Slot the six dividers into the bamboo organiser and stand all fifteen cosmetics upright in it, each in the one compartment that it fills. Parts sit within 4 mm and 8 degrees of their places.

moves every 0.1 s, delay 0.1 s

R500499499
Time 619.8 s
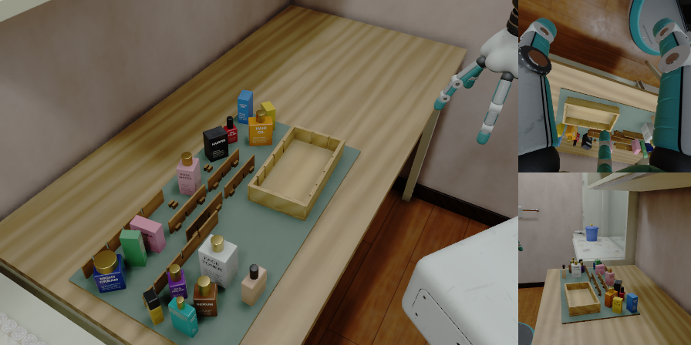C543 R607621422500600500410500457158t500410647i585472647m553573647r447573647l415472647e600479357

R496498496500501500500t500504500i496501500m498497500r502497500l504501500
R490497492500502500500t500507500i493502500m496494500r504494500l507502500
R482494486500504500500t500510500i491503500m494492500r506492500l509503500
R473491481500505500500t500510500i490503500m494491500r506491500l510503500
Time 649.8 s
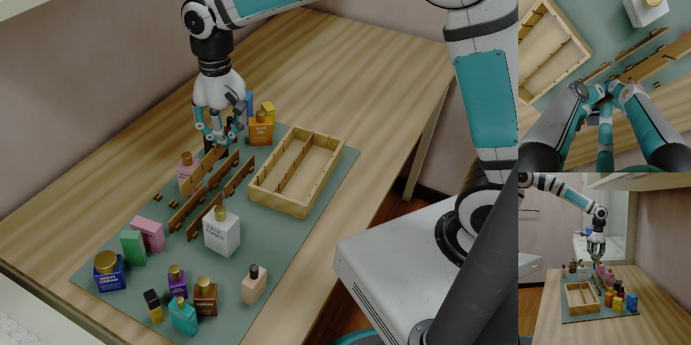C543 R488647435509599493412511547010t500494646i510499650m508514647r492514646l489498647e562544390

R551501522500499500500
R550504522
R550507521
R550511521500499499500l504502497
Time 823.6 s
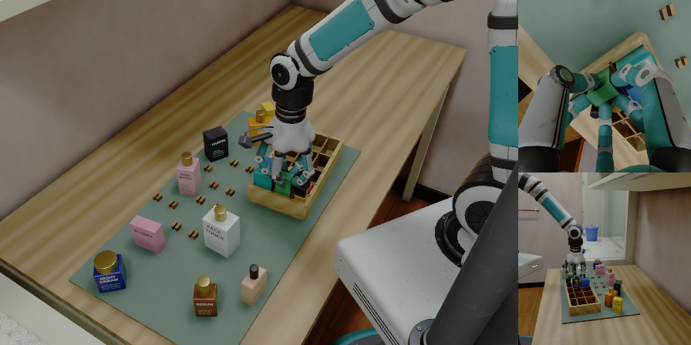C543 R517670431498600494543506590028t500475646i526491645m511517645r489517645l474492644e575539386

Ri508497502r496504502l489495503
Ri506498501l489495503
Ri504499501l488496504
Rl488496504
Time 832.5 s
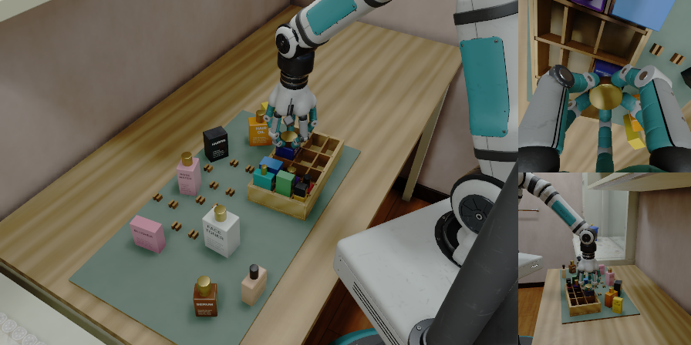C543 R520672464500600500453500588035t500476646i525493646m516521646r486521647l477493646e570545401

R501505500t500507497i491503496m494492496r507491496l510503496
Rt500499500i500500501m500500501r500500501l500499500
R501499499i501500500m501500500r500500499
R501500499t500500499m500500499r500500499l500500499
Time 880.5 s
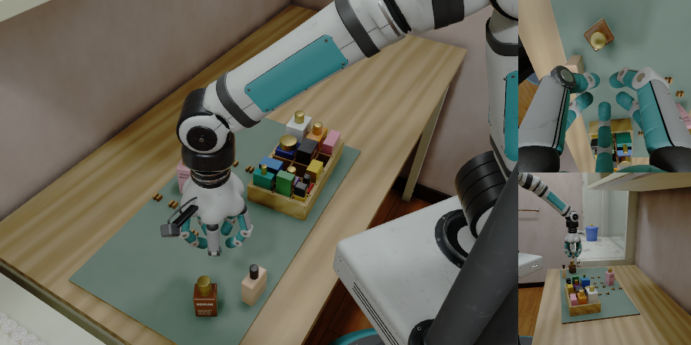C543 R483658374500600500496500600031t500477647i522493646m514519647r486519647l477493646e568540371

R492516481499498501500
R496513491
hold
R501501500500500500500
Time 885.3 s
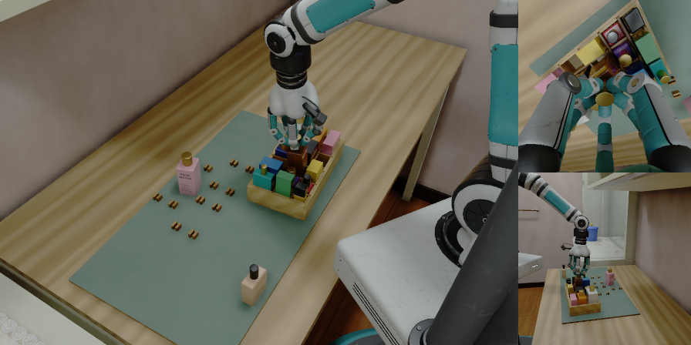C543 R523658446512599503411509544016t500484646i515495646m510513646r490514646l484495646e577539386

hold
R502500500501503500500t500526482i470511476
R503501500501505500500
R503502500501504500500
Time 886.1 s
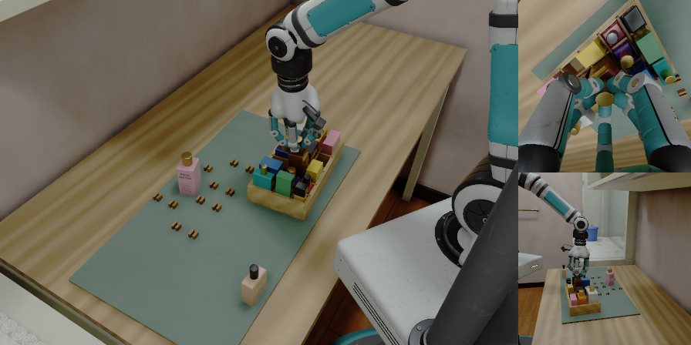C543 R523660446512599504413509549016t500484646i515495646m510513646r490514646l484495646e576539387

R495502498
R497502499
R501504500500500501500
R505507501499500504500
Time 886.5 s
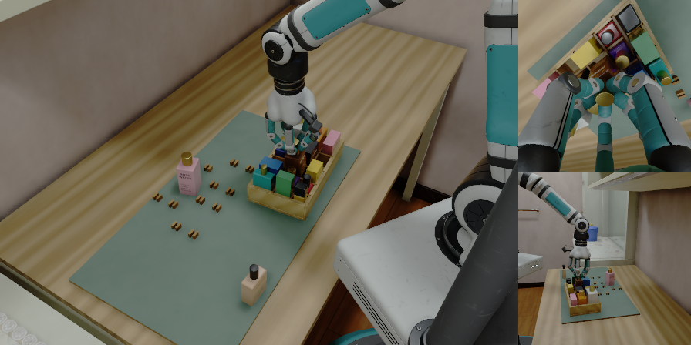C543 R522662446512599504413509549016t500484646i515495646m510513646r490514646l484495646e575540387

R509510502498500506500
R509513502498500507500
R508514501498500507500
R505512501499500505500
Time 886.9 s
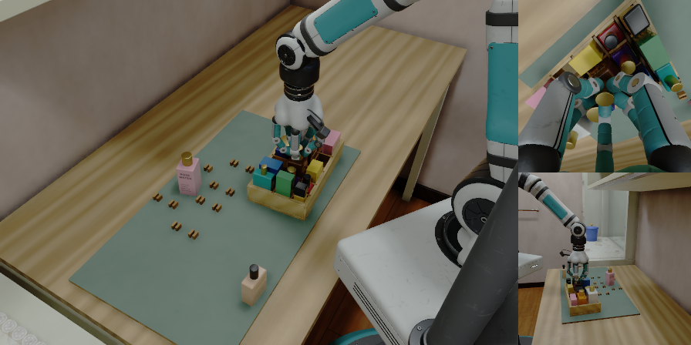C543 R524667447504600502413503549016t500484646i515495646m510513646r490514646l484495646e576540388

R503509500t500521487i477509484m482478481r516476481l524507484
R501505500500500501500t500507496i491503496m493492495r506491495l509503496
R501502499t500499500i501500500m500500501r500500501l499500500
Rm501500500r500501500
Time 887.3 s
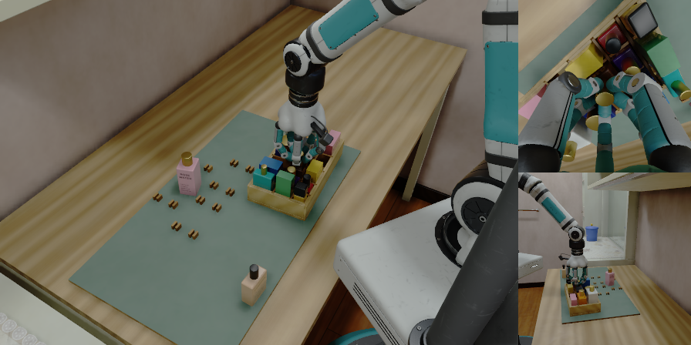C543 R525671447501600501413500549018t500484646i516495646m510514647r490514647l484495647e576540390

Rm500500499l500500499
Rt500500499i500500499m500500499r500500499l500500499
Rt500498499i502499499m501502499r499502499l498499499
hold
R502498500r499501499
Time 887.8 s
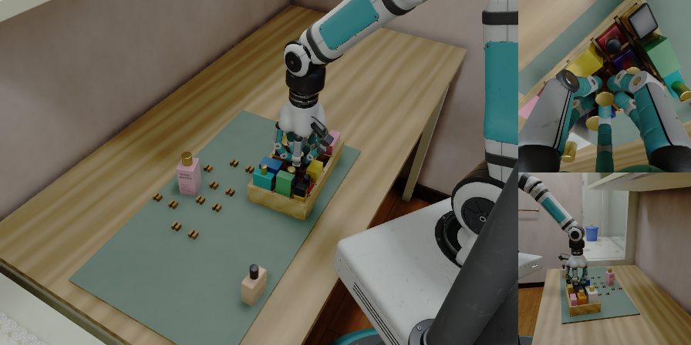C543 R525671447501600501413500549022t500481646i518495646m511516647r489516647l481494646e576540390

R502490500t500496500i504499500m503503500r497503500l497499500
R500483500t500496501i504499501l497499501
R494479499500499500500i503499501m502503500l497499501
R486479499500497500500t500498501i502499501
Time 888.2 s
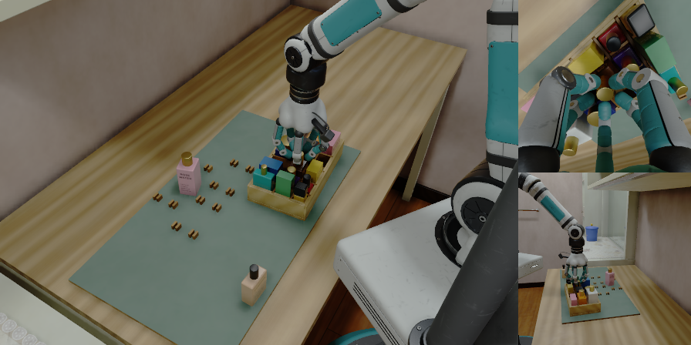C543 R525667447501600501413500549029t500478646i521493646m513518646r487518646l479493646e577539388

R471480498500494500500
R458483498500492500500
R448487497499490500500
R443490497499489501500
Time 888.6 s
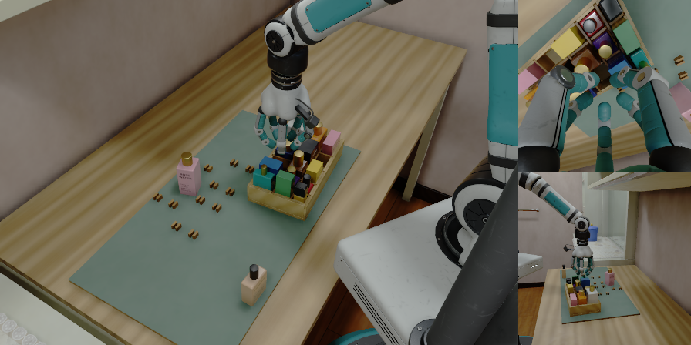C543 R513659446501600501409500542032t500476647i523493646m514520646r486519647l477493647e575540388

R441493497500489501500
R441496496500489501500
R442500496500489501500
R444503497500489501500
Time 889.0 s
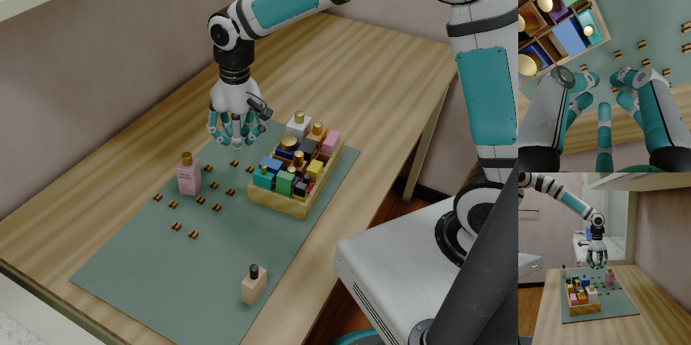C543 R491656445501600501404501529032t500476647i523493646m514520646r486519647l477493647e561545393

R451506497500490501500
R460509497500492501500
R475511498500495501500
R488510499
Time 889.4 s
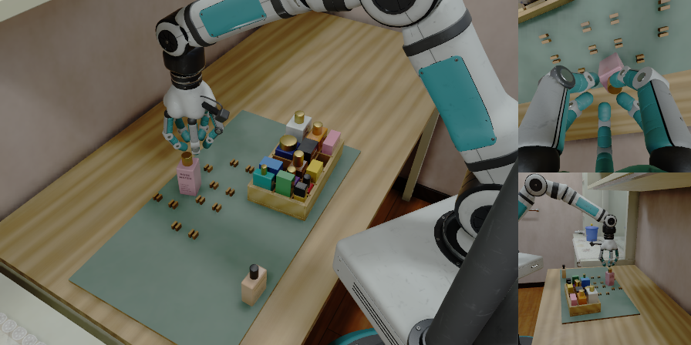C543 R468659444501600500401501514033t500476647i523493646m514520646r486519647l477493647e546555397

R497505500500499501500
hold
hold
R501499499
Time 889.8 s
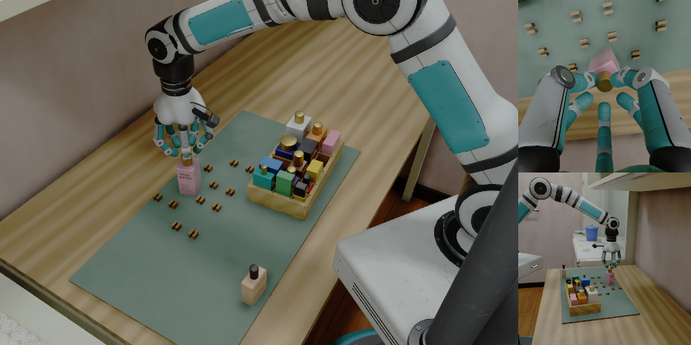C543 R462662444501600500401500510033t500476647i523493646m514520646r486519647l477493647e543557398

R501501499
R501507499500501500500
R502513499500502500500t500502500i498500500m500499500r501498500l502500500
R502515499t500505500i495501500m498497500r503496500l505501500
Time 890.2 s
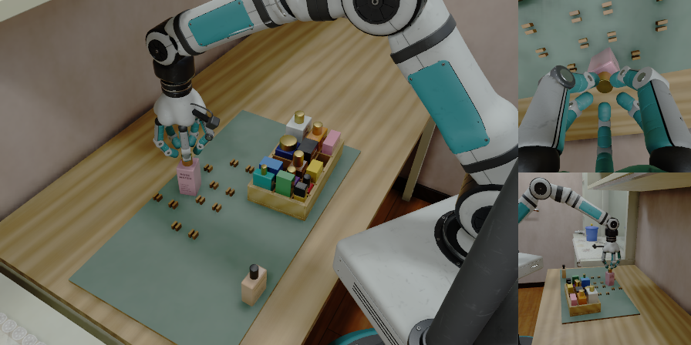C543 R462664443500600500401500511033t500476647i523493646m514520646r486519647l477493647e543558398

R501513499t500505500
R501507499t500505500i495502500m498497500r503496500l505502500
Rt500505500i495502500m498497500r503496500l505502500
Rt500506500i495502500m498497501r503496500l505502500
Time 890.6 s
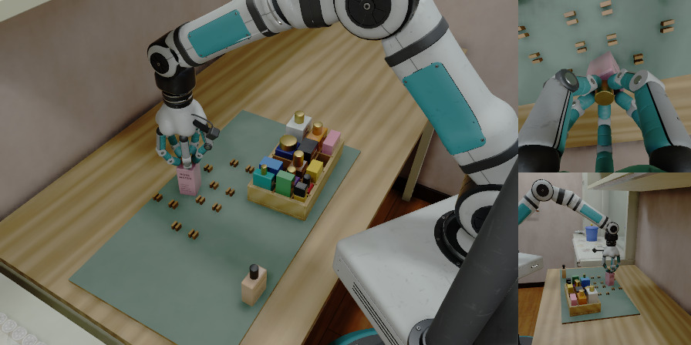C543 R462669443501600500401500512025t500480647i519493647m513518646r488516647l481494647e541559399

Rt500500499i499500499m497497500r501499499l501500499
Rt500499499i500500499m497496500
Rt500509495i489503494m495493495r507490494l511503494
R501497500t500520490i476508486m488483487r515480486l524508485
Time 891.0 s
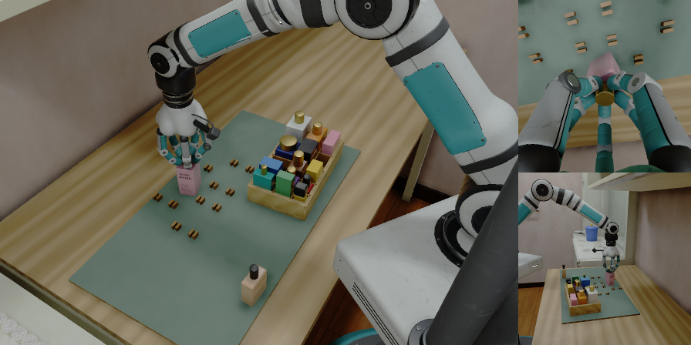C543 R462669443500600500401500512021t500481647i518494647m511515647r489515647l482494647e541559399

R501489500t500522488i472509482m485480483r517477483l528509482
R503479500500499501500
R510469501500494501500m486479483r516477482
R519462503499488501500t500520488i472508481m485478482r517476481l528508481
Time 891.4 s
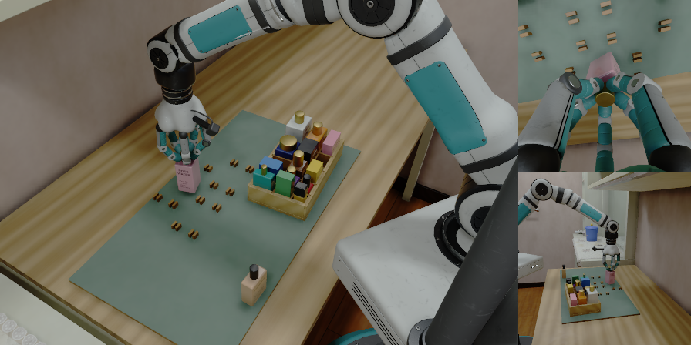C543 R462665443500600500401500511018t500484646i516496646m510514646r490514647l484496646e543558399

R531460505499479502500t500523486i470509478m483475479r518473478l531509478
R541464507500472503500t500525483i467510474m481473475r520471474l533510474
R548469508500467503500t500526483i465510473m480472474r521470473l534510473
R551474509500465503500
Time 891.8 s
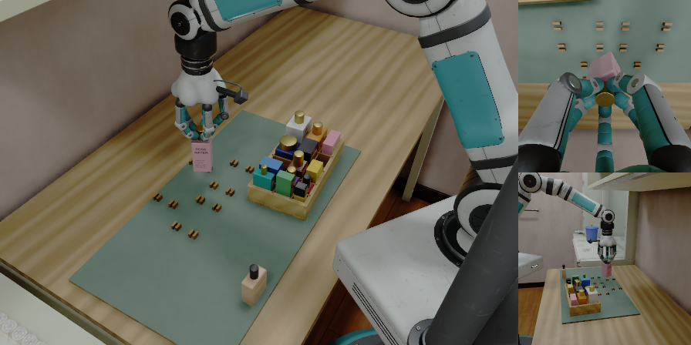C543 R474650445497600499402497483017t500484647i516495646m510514646r490514647l485496646e556548395

R553479510500463503500t500526482
R555482510501462503500
R555488510502462503500
R553495509502463504500
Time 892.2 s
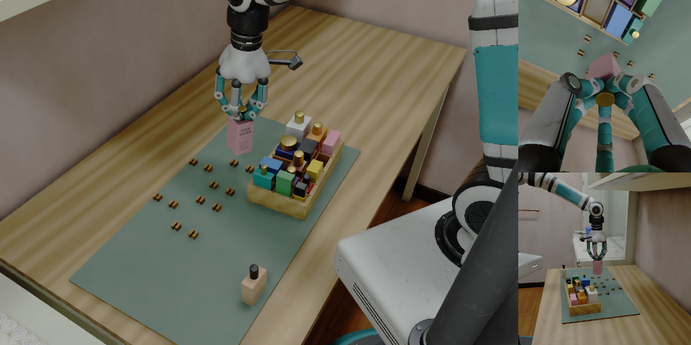C543 R496641450492600497425492435017t500485646i516496646m510514646r490514647l485496646e572541389

R544505508501469503500
R534514506502476502500
R519524503501486501500
R508529501
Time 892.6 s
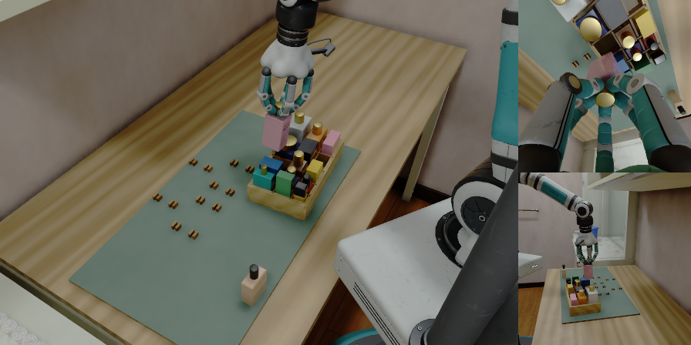C543 R513642453489599495458491410017t500485646i516496646m510514646r490514647l485496646e581538385

R503526500500499500500
R502517500
R501507500
R501501499m481472473r520470472
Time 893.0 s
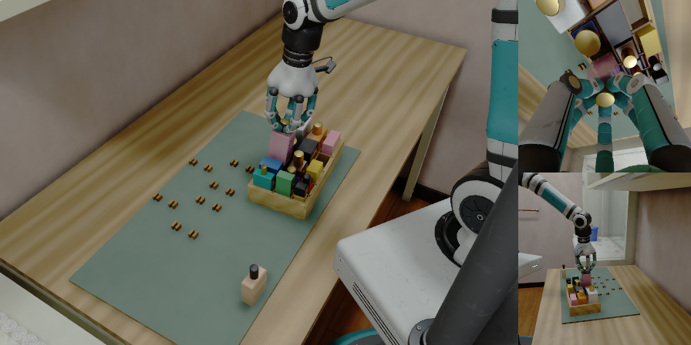C543 R516654453489599495466491406017t500485646i516496646m510514646r490514647l485496646e579539389

hold
hold
R500502499501500500500
R499505498502500501500
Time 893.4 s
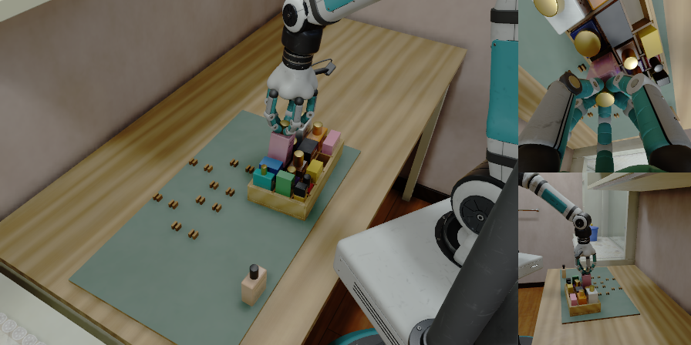C543 R516655453489599495466491406017t500485646i516495646m510514646r490514646l485495646e579539389

R500505498
R502503499
R505502501
R507502502
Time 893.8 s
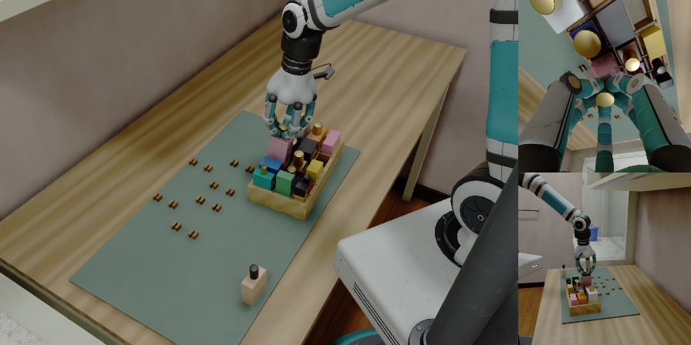C543 R516657453488599496466493406017t500485646i516495646m510514646r490514646l485495646e578539389

R505502501
R502504500500500499500
R497507498501500497500
R493510496502500495500
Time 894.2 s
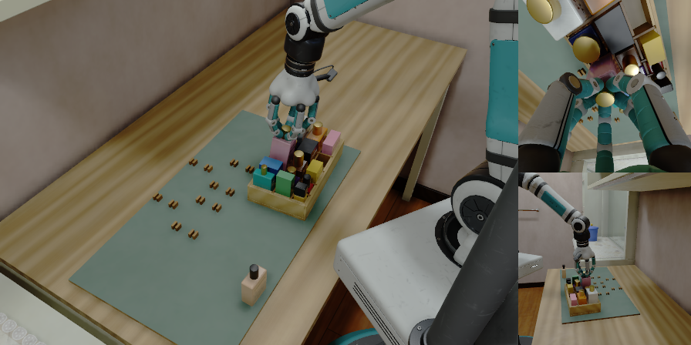C543 R517659453489599497466493406017t500484646i516495646m510514646r490514646l485495646e578540390

R493513496503500494500
R495514497503500494500
R498511498502500496500
R500509499501500498500t500520487i473507481m485477481r516476481l527508481
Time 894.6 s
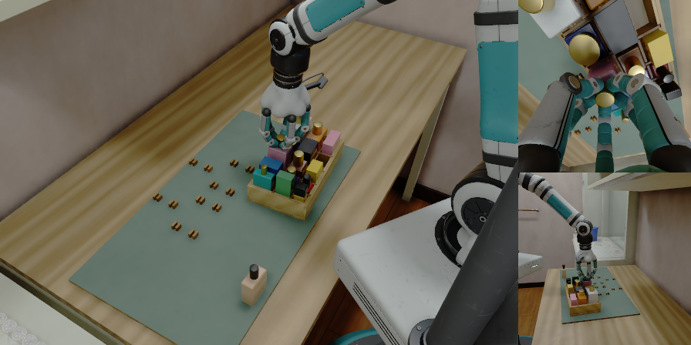C543 R515664452497600500466499406017t500484647i516495646m510514646r490514646l485495646e573541393

R501505500t500507497i490503495m495492495r506491495l510503495
R501502499t500499500i500500501m500501500r500500501l500500501
Ri501500500r500501500l499500500
Rt500499499m500500499r500500499
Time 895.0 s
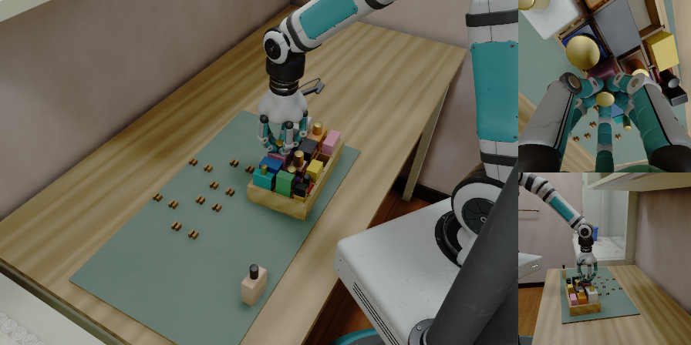C543 R514667452499600501466500406018t500484647i516495647m510514646r490514647l484495647e571542394

R501500500t500500499i500500499m500500499r500500499l500500499
Rt500498499i502499499m501502499r498502499l498499499
Rt500496500i503499499m502503500r497503499l496499499
Ri504499499m502503500r497503499
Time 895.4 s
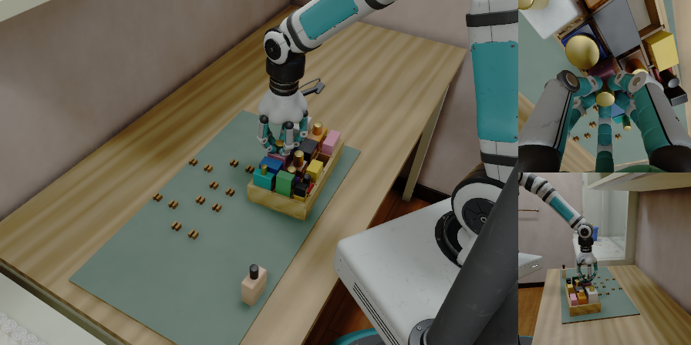C543 R514667452499600501466500406022t500482647i518495647m511516646r489516647l482495647e571542394

R501497500i502499500m501501500r499502500
R501491500
R501484499t500502500i499500501m500499501r501499501l501500501
R501481494500501500500t500501500i500499500m501500501r500499500l500499500
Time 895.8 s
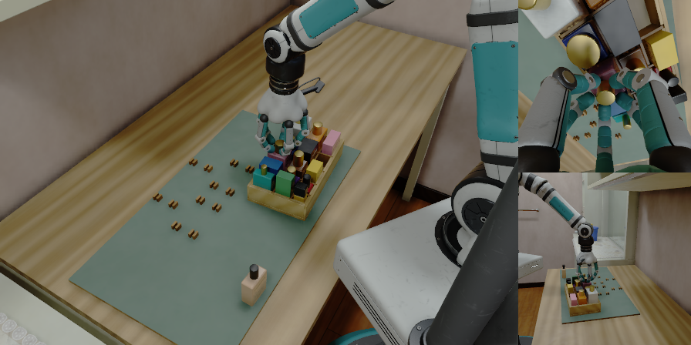C543 R514666452499600501466500406029t500478647i521493646m513519646r487519646l479494646e572542393

R499482488500502500500t500508496i490503495m495492496r506492495l510503495
R497486476500504500500t500501500i498500500m499499500r501498500l502500500
R495488465500507500500t500502499i497501499m498497499r502497499l503501499
R493491453499509500500t500507497i490503495m494492495r506492495l510503495
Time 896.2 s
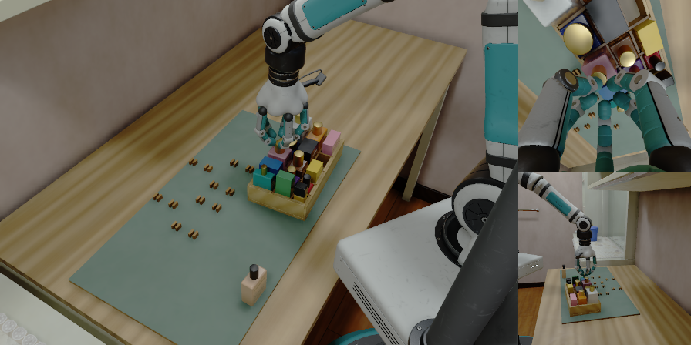C543 R514660449499600501464501407021t500482645i517494645m512515645r489515645l483494645e575540388

R492494446499510500500t500499501i501500501m501501501r499501501l498500501
R491497443499511500500t500501500i498501499m498498499r502498499l502501499
R491499443499511500500t500495503i507498504m503505504r496505504l493498504
R491501443499511500500
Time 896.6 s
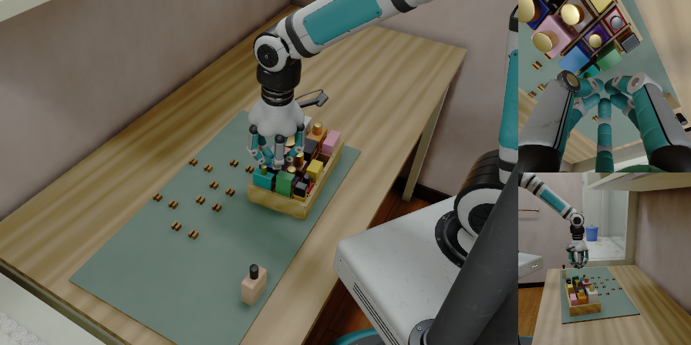C543 R509657425499600501449501414016t500484645i514495644m510513644r491513644l485495644e581537379

R492503443499511500500t500497501
R491504443499511500500
R491506444499511500500
R491508444499511500500
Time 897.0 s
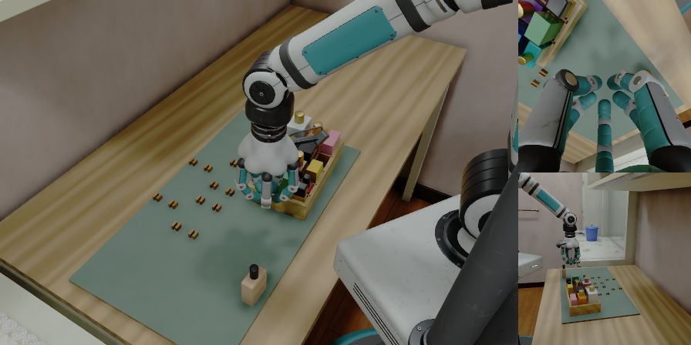C543 R506658404500600501438501422022t500481647i518494646m511516647r489515646l482494646e584536373

R492510447499510500500
R493512454499509500500
R494513464498507501500
R496512477498504501500
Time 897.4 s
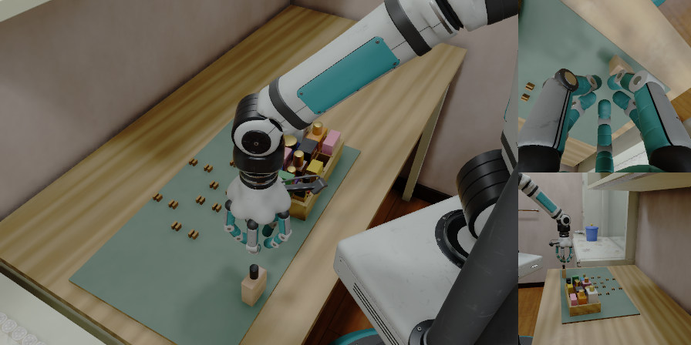C543 R502662379501600502425501434023t500480646i519494647m511516647r489515646l481494646e581537371

R499511488499502500500
hold
hold
hold
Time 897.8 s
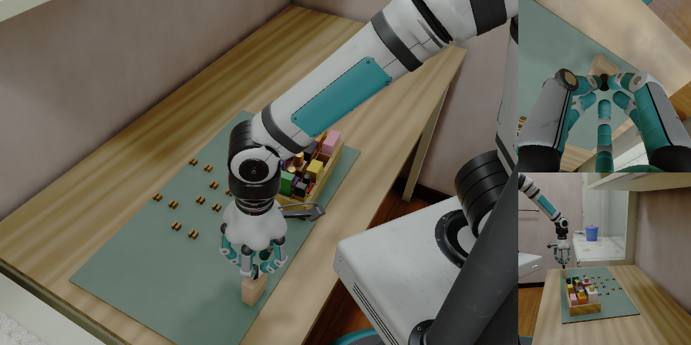C543 R500667372501600501423501437023t500480646i519494647m511516647r489515646l481494646e578537371

R500500500
R500501500
R500507500
R500512501t500502500i498501500m499498500r501499500l502500500
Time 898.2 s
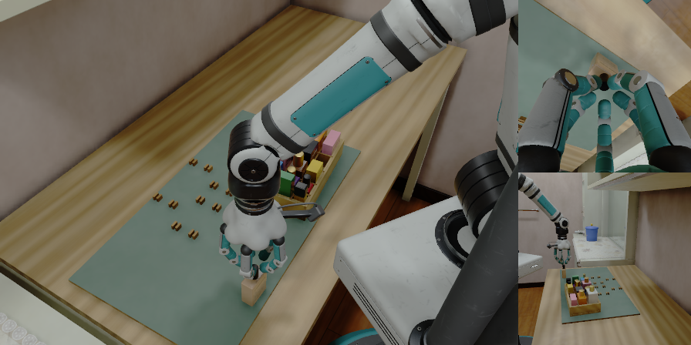C543 R500667372500600500423500437023t500480646i519494647m511516647r489515646l481494646e577537371

R501514501t500505500i495501500m497496500r503496500l505501500
R501511501
R501506500t500505500i495502500m497495500r503496500l505502500
Rt500505500i495502500m497495500r503496500l505502500
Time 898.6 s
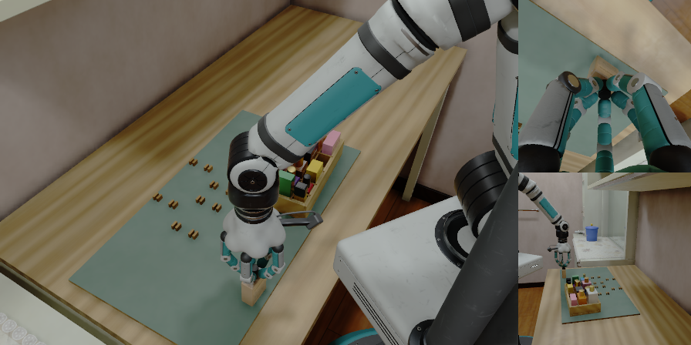C543 R500672372501600500423501437016t500484647i515495647m509513647r490513647l485495647e573538371

Rt500501500i498501499m499498499r501498499l502501499
Rt500511493i485505490m490487489r510487490l515505490
Rt500520486i473509479m483476478r517477479l527509479
Rt500525481i467511471m479471470r521472471l533511471
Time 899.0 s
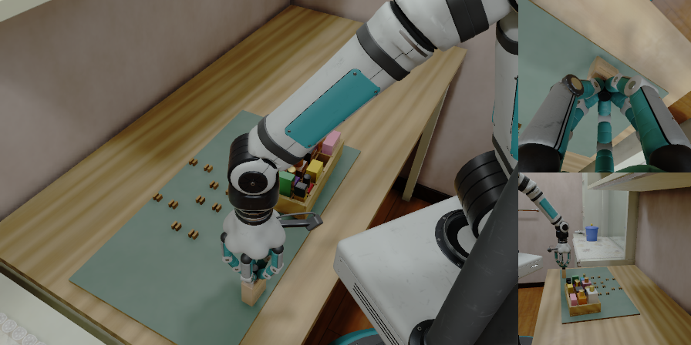C543 R500673372500600500423500437014t500485648i514495648m509512648r491512647l486495647e573538371

R501497500t500524483i468511473m480472472r520473473l532510473
R501490500t500523483
R501483501l531510474
R503476505500500501500
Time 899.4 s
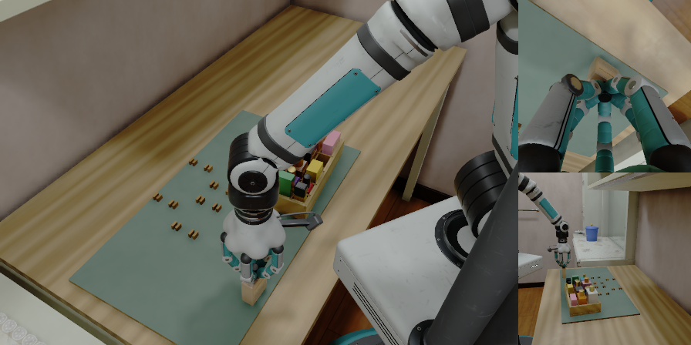C543 R500672372500600500423500437010t500487645i512496646m508511646r492511646l488496645e574538371

R507473512
R513472523500499501500
R517473533500499501500
R521475539500499502500
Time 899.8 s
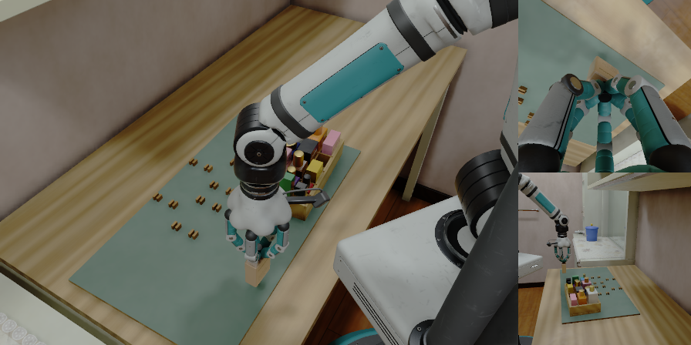C543 R503661377499600500423499436010t500487645i512496646m508511646r492511646l488496645e584536371

R523479543500498502500
R523482544500498501500
R523484545500498501500
R524486546501498502500
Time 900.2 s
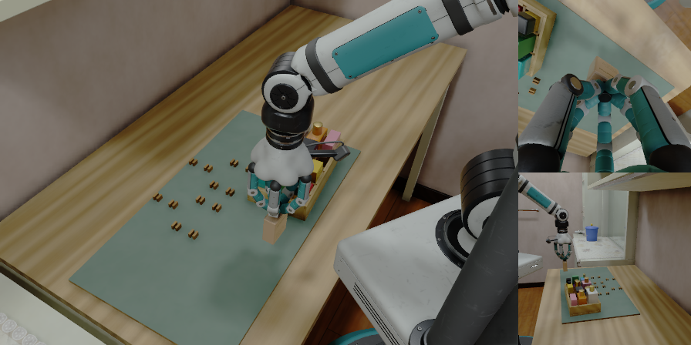C543 R512652395496600499425496435010t500487645i512496646m508511646r492511646l488496645e597536369

R525487546501498502500
R525488546501498501500
R524490547501498501500
R524492547501498502500
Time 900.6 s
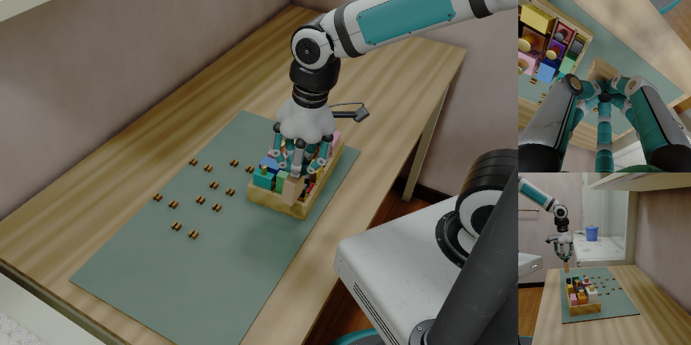C543 R521646414493600499427494432010t500487645i512496646m508511646r492511646l488496645e601536365

R524493548501498502500
R525495548501498502500
R525498547500498501500
R525502546501498501500
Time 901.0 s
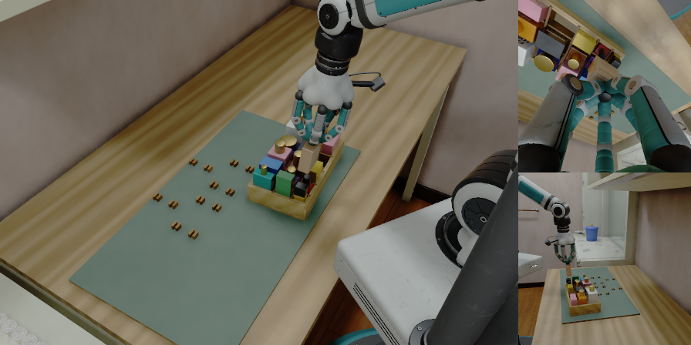C543 R531643434489599498429491430010t500487645i512496646m508511646r492511646l488496645e598536366

R522506544501498502500
R518512535
R513519524
R507524512501500500500
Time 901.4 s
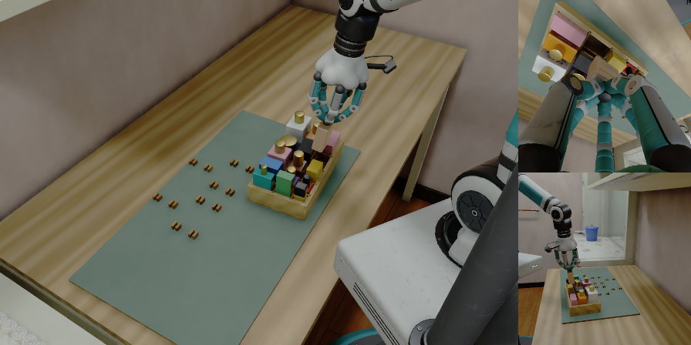C543 R540646452487599498431489428010t500487645i512496646m508511646r492511646l488496645e592536374

R503526503
R501522500
R501515499
R501507499
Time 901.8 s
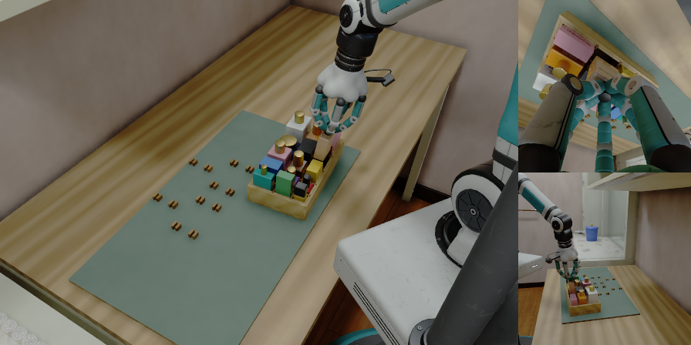C543 R542656455487599498431490428010t500487645i512496646m508511646r492511646l488496645e588537381

hold
hold
R501502500500500501500
R501506500499501502500
